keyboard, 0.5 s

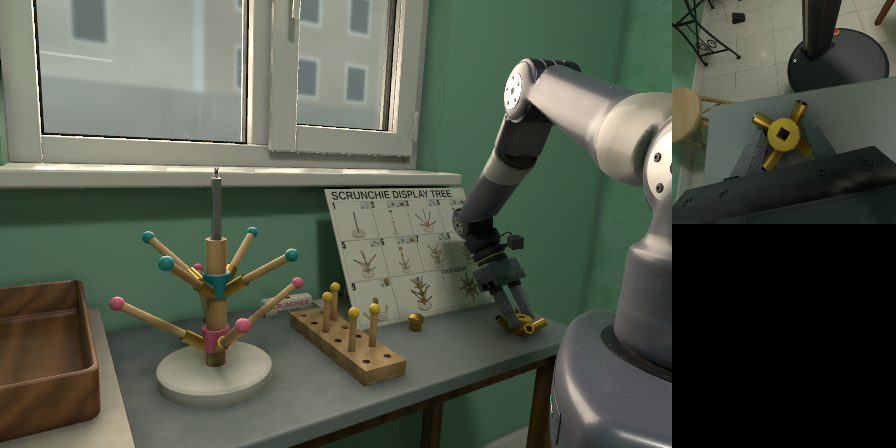R 391 325 859, 39 80 -46, -77 0 -64, 51. Camera 357, 1 17 99, 100 -5 0

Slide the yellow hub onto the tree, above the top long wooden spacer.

> r4 s1 x17
